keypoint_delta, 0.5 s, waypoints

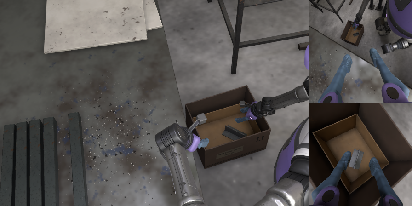R 278 1864 1138, -51 81 28, 48 0 88, 50. L 29 1211 663, 35 82 45, 79 0 -61, 49. Camera 2093, -7 83 55, 100 9 0

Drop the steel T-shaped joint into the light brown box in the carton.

R497485499505504494510504502 L500500500500500500500500500
